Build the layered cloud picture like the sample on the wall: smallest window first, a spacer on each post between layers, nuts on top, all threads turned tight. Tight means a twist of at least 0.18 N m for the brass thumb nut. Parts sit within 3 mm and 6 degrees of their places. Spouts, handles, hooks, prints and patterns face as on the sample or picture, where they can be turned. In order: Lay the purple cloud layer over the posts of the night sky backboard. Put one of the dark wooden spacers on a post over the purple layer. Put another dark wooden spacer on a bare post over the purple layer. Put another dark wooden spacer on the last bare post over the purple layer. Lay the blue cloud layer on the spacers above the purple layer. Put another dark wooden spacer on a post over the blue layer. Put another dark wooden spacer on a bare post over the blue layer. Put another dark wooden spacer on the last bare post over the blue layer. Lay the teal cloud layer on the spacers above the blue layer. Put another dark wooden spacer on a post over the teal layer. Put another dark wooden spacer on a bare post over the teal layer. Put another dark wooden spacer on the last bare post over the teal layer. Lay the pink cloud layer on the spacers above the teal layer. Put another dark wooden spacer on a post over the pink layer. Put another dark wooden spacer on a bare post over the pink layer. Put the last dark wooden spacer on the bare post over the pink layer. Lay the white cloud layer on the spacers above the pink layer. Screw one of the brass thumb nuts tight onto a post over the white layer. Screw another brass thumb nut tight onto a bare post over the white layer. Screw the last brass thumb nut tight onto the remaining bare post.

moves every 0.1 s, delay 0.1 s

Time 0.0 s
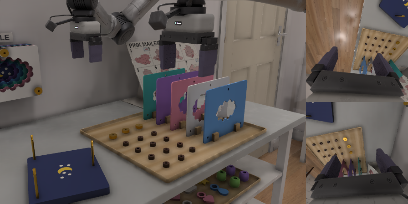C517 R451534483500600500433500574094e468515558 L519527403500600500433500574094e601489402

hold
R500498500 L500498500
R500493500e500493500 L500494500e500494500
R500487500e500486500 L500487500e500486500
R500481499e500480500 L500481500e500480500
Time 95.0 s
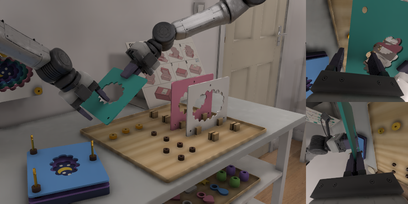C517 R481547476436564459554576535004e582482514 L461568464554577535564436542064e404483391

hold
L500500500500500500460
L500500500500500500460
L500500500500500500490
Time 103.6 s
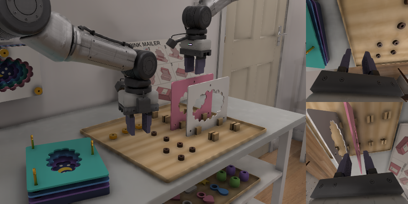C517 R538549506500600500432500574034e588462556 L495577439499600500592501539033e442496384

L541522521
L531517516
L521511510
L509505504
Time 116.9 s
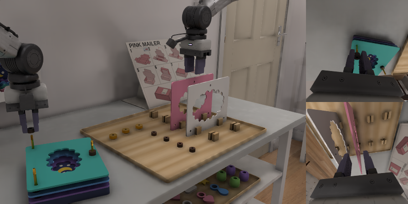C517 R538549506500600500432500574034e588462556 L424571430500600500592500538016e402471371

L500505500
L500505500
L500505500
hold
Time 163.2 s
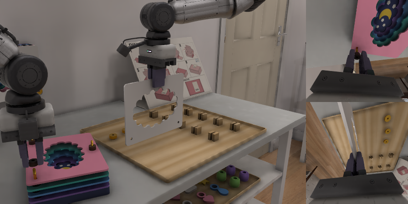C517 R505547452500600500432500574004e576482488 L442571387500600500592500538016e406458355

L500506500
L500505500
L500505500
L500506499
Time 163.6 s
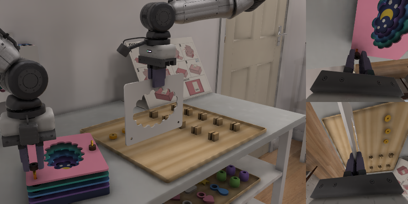C517 R505547452500600500432500574004e576482488 L441573387500600500592500538016e406460356

L500506500
L500505500
L500505500
L500506500
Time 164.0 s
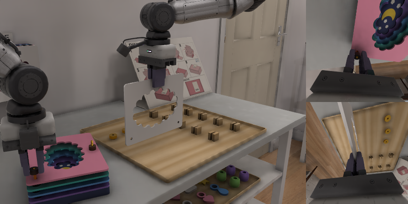C517 R505547452500600500432500574004e576482488 L441576387500600500592500538016e407461357

L500506500500500500510
L500505500500500500509
L500505500
hold
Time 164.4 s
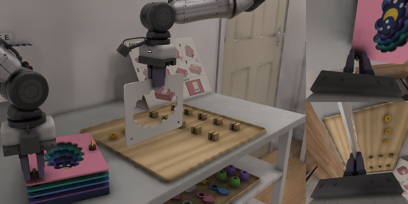C517 R505547452500600500432500574004e576482488 L441578387500600500592500538016e408463358

hold
hold
hold
hold
R499500502499503499500 L500494500
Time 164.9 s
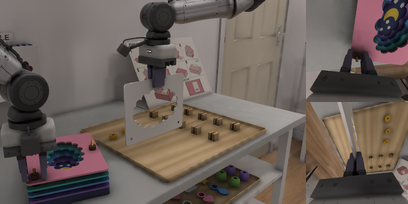C517 R505547452500600500432500574004e576482488 L441578387500600500592500538025e408464358

R497500504498508498500 L500487501500500500530
R494500506496514498500 L501481506501500499500
R493501508494519497500 L502479514501499497500e489489499
R491501511492523497500 L504480524503498494500e488493504
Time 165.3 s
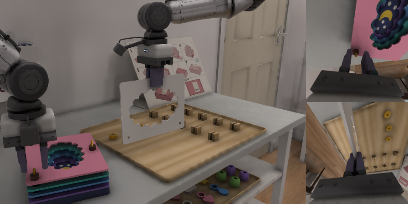C517 R503547454502600495444505582004e576482487 L442573389501600501592499538033e407460356

R489501513491526496500 L504483532504498493500
R489500513490527497500 L506488538504498491500
R489500512490527497500 L508492543505498490500
R488500512489527498500 L508493545506497490500
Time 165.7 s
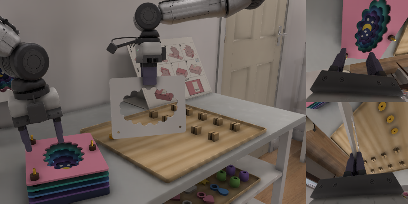C517 R499548459503598481478520596004e575481483 L444566403512599506590486541055e402459359

R488500511488526500500 L507493544505497490500
R488500511487525501500 L507493544505497490500
R488500512487525502500 L507493545505497490500e488510524
R487500512486526504500 L507492545505497489500
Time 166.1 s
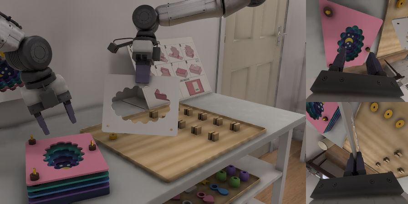C517 R494548464493593464515537592004e575479480 L447563421526596515585470543055e399463366

R487500512486526505500 L507492545505498489500
R487499513487525507500 L508492545506498490500
R486499512488524508500 L508493544506497490500
R486499512488524509500 L508495542505497490500
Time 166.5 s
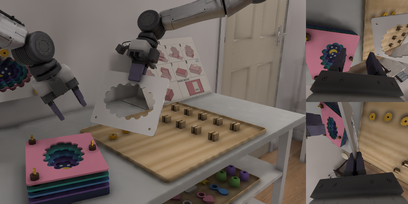C517 R488547469470583453542556572004e576477478 L450560440539589523578455543055e394467377

R486499513488524510500 L509498540505497490500
R489499513490522509500 L511501536505498490500
R490499512492520508500e502496496 L511505529505498491500
R492499508494515507500e501498496 L510508520504498493500
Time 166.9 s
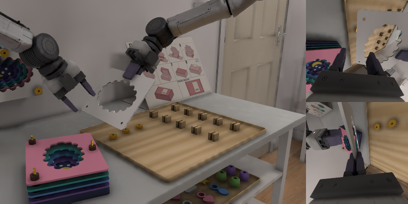C517 R483547474445570455553571546004e578476478 L454560456550581531569441542055e392472388

R495500504495510505500e501499498 L508509510502498495500e500507517
R498500502 L506506504e500503510
hold
hold
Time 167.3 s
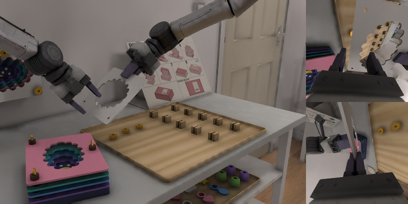C517 R481547476435564459554577535004e578475476 L457562461554577534564436541055e392475396

hold
L502504502500500500496
L504509504
L508513506
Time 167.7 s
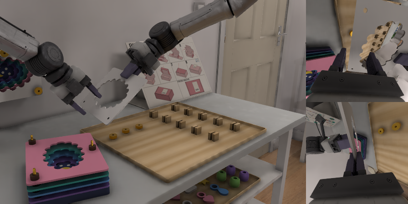C517 R481547476435564459554577535004e578475477 L457564461554577534565436541055e392476397

L509514506
L507510505
L503506503500499501500
hold
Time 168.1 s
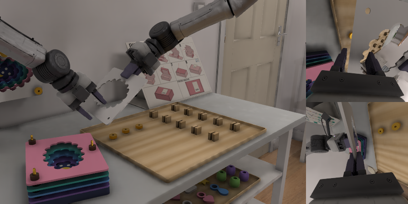C517 R481547476435564459554577535004e578475477 L460568463554577534564436541051e395479400

L500501499500500500500
hold
L500500500500500500460
L501500500500500500460
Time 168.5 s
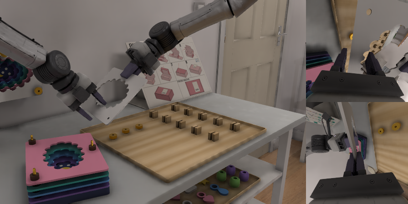C517 R481547476435564459554577535004e578475477 L460569463554577535565436542051e396480399

L501500500500500500460
hold
L500500500500500500460
L500500500500500500462
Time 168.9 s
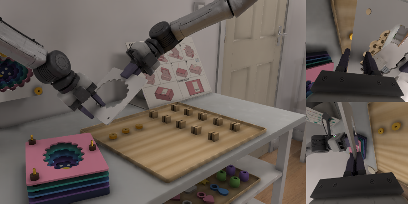C517 R481547476435564459554577535004e578475477 L460569463554577535565436542036e396480399

hold
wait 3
R500500500500501500513
hold
hold
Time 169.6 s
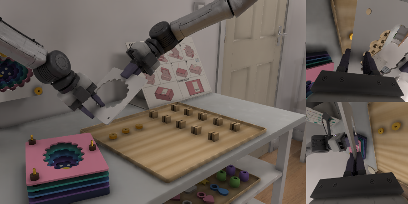C517 R481547476435564459554577535005e578475476 L460569463554577534565436541035e396480400

R499500500500500500500
hold
hold
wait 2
R505495503500500500513
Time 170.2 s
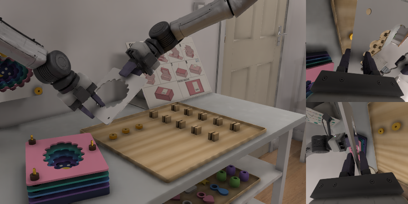C517 R480547476435564459554577535017e578475476 L460569463554577535565436542035e396480399

R511490507 L499499499
R519484513501499499500 L498498494499501502500
R524482519502499497500 L494497487497502506500
R529487528506498491500 L488495475494503511500
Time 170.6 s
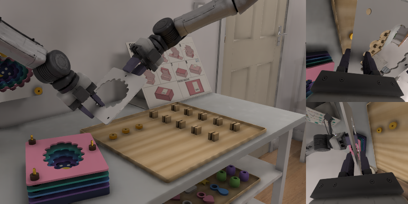C517 R485543479436565459554576535025e582472478 L460568463553578534566437542035e396480398

R532494537511497486500 L483493466491504514500
R532498542514496483500e507493500 L477493457491504516500
R532499542514496481500 L475495453492504516500
R533499542514496481500 L475497449492504514500e497480469
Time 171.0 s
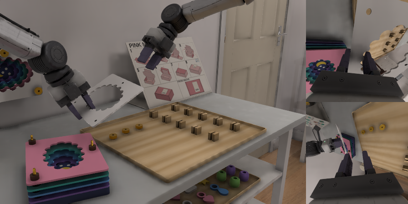C517 R499539495453582468566557549030e589467480 L452566447536591521580458544035e397474382

R533499543514496481500 L475498450493504513500e497479473
R533499544514496481500 L475500451493503513500e500480473
R533499543514496481500 L476502450493503513500e502481474
R531498540513496483500 L477505453494504513500e503484478
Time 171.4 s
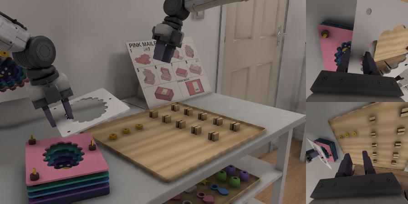C517 R511539511475595482574531560030e590466483 L443565428521597510587477543035e396467373

R527498536512496485500 L478508457495504512500
R520499527509497488500 L484512468495503510500
R513499518506498492500 L490514480496502508500
R507499510 L495515492
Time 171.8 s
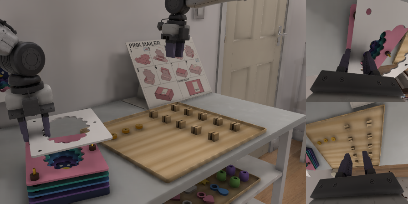C517 R522538525496600497574504567030e592467489 L434568410504600502592495540035e398462365

L498513496499501502500
hold
L500502500
hold
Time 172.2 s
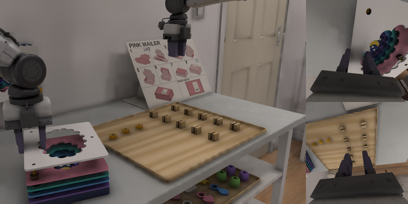C517 R524538528499600500574500568030e592467490 L433573408500600500592500538035e400465366

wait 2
L499501501
L499502501
L499504501
L500504501
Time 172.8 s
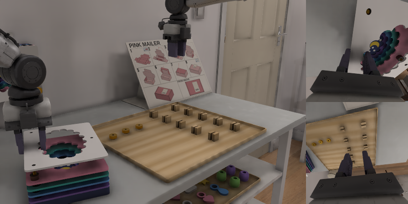C517 R524538528499600500574501568030e592467490 L433574408500600500592500538035e400465367

L500504500
L500505500
L500505500
L500505501
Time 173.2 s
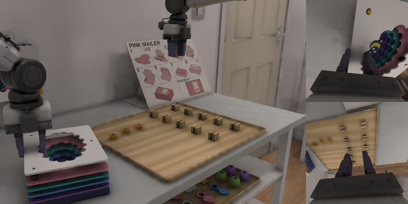C517 R524538528499600500574501568030e592467490 L432576408500600500592500538035e401467367

L500504500
L500504500
L500503500
hold
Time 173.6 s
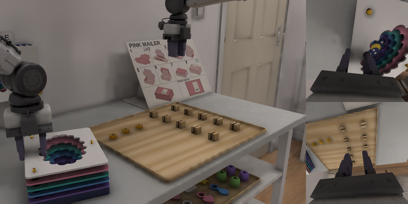C517 R524538528499600500574501568030e592467490 L433578408500600500592500538035e401468368

L500500500
hold
L500500500500500500511
hold
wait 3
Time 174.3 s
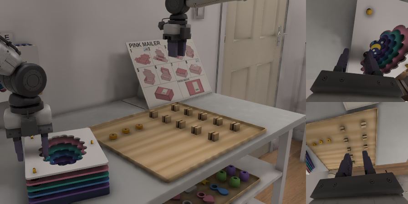C517 R524538528499600500574501568030e592467490 L433578409500600500592500538046e401468368

hold
L500492500
L501484501500500500494
L505478509
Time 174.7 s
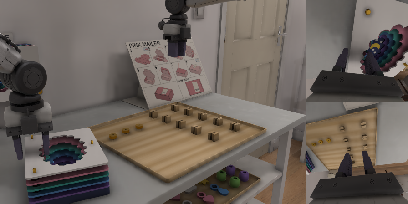C517 R524538528499600500574501568030e592467490 L433576409500600500592500538046e401467368

L512478520e495499504
L520485534e499512515
L526494543e505524524
L530500548e510531530
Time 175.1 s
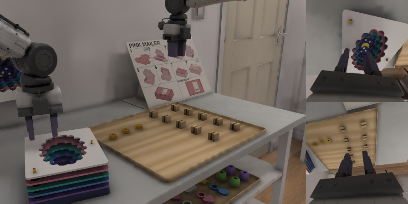C517 R524538528499600500574501568030e592467490 L440569421500600500592500538040e400470372

L530502548e512532533
L528506546e515532536
L528511545e518531538
L528516544e521529539
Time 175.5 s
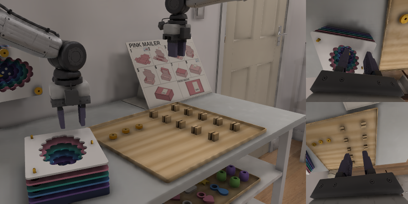C517 R524538528499600500574500568030e592467490 L450570438500600500592500538040e404480383

L527520544e524527540
L526521543e526525541
L526521543e526522541
L524520540e526518539
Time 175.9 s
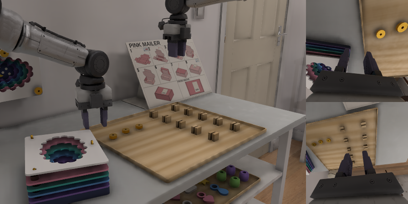C517 R524538528499600500574500568030e592467490 L461579457500600500592500538040e414492400

L522517536e525514535
L516513527
L511508517
L505504507
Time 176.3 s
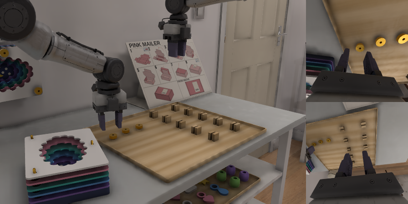C517 R524538528500600500574500568030e592467490 L469585470500600500592500538040e424498415

L501501502
hold
hold
L500505500
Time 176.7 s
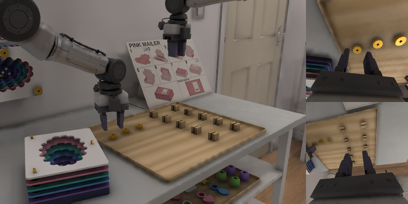C517 R524538528499600500574501568030e592467490 L470586472500600500592500538040e426499417

L501511500
L501516501
L500517501500500500460
L499514500
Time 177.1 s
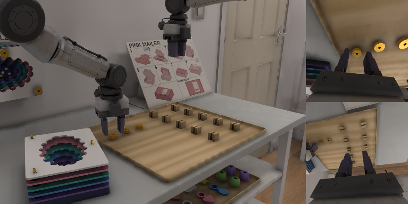C517 R524538528499600500574501568030e592467490 L470591472500600500592500538040e428499418

L500508500
hold
L500501500
hold
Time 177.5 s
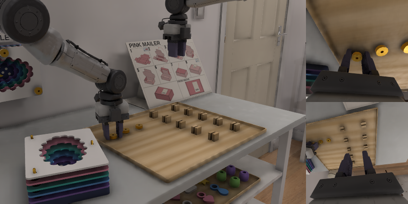C517 R524538528499600500574501568030e592467490 L470594472500600500592500538026e430500419

hold
hold
hold
L500493500500496500500
L500484500500491500500
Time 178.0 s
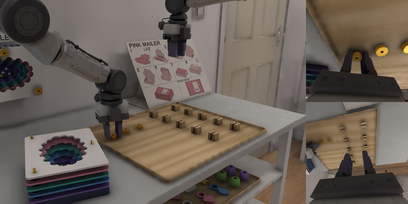C517 R524538528499600500574501568030e592467490 L470594472500600500592500539025e430500419

L500471498500485500500e491497484
L500461495500480500500e490496477
L498455487500474500500e492495466
L497454477500470500500e497493457
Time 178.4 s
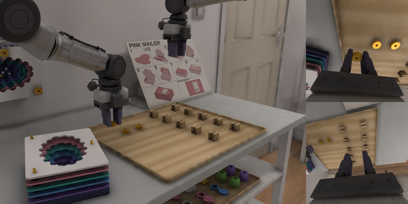C517 R524538528499600500574501568030e592467490 L470580471500600500580500559025e427499413

L495459466500468501500e500491450
L494468459500467501500e503487446
L494481452500467500500e505484445
L494492448500467500500e506480445
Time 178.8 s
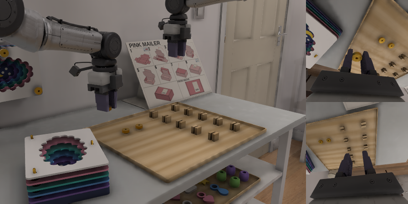C517 R524538528499600500574501568030e592467490 L468564454500600500540500592025e427493387

L493501445500467500500e508478447
L493505446500467500500e508476451
L494506450500468500500e508476458
L494505456500469500500
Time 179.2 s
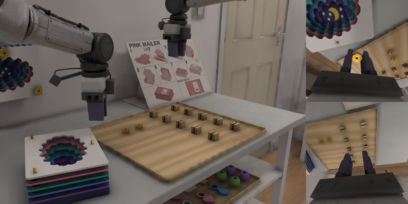C517 R524538528499600500574501568030e592467490 L466565431500600500493500600025e430484367

L496504468500476500500
L497503478500484500500
L499501490500492501500
hold
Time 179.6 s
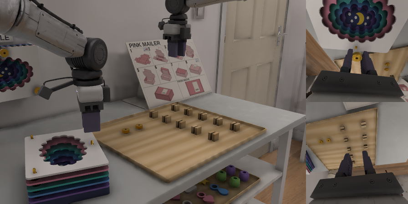C517 R524538528499600500574501568030e592467490 L464567421500600500469500595025e433479359

hold
L500500500
L500501500500500499500
L500502500
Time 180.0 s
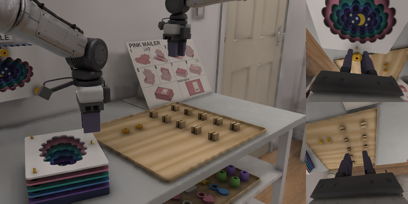C517 R524538528499600500574501568030e592467490 L464567421500600500468500595025e433478359

L499504500
L499505499
L500506500
L500506500
